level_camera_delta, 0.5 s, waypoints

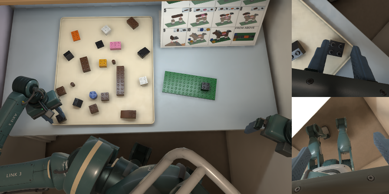R 318 652 69, 0 100 0, 89 0 -45, 110. L -347 960 189, 17 94 -29, -87 0 -50, 39. Base. Camera 1028, 0 96 27, 100 0 0

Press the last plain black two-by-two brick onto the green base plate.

R500500500 L500532509500502500500
